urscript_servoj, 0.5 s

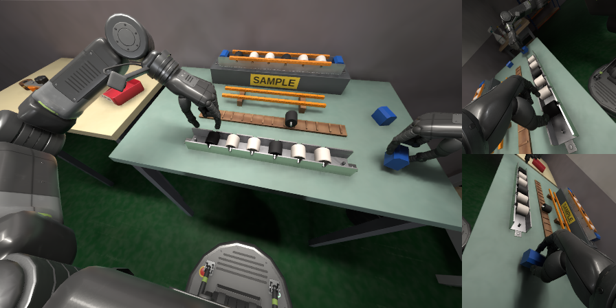R joints 81 76 -57 101 115 -73 -42, 474 -330 51, 3 7 -100, 44 89 7, 14, tips 14 25 124, 18 64 125, 7 44 66, -10 41 59, -21 40 53. L joints 91 57 -61 107 118 -79 -39, 442 167 92, 0 -9 -100, 0 100 -9, 28, tips 15 -17 124, 15 -77 126, 6 -43 74, -10 -40 66, -21 -39 59. Torso joints 169. Base. Camera 163 18 387, 55 17 -82, 23 -97 -4
servoj([1.4064, 1.3315, -0.9920, 1.7582, 1.9991, -1.2660, -0.7254]) # right
rq_move(218) # right
set_thumb([0.014, 0.025, 0.124]) # right
set_index([0.018, 0.064, 0.125]) # right
set_middle([0.007, 0.044, 0.066]) # right
set_ring([-0.010, 0.041, 0.059]) # right
set_little([-0.021, 0.040, 0.053]) # right
servoj([1.5858, 0.9910, -1.0575, 1.8608, 2.0611, -1.3767, -0.6780]) # left
rq_move(181) # left
set_thumb([0.015, -0.017, 0.124]) # left
set_index([0.015, -0.077, 0.126]) # left
set_middle([0.006, -0.043, 0.074]) # left
set_ring([-0.010, -0.040, 0.066]) # left
set_little([-0.021, -0.039, 0.059]) # left
set_torso([0.169])
set_base([0.000, 0.000, 0.0000])

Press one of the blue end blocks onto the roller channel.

servoj([1.5274, 1.2157, -0.9786, 1.8289, 2.0341, -1.3789, -0.7365]) # right
rq_move(254) # right
set_thumb([0.021, 0.054, 0.114]) # right
set_index([0.020, 0.036, 0.113]) # right
set_middle([0.007, 0.045, 0.063]) # right
set_ring([-0.010, 0.042, 0.056]) # right
set_little([-0.021, 0.041, 0.051]) # right
set_middle([0.006, -0.044, 0.074]) # left
set_little([-0.021, -0.039, 0.060]) # left
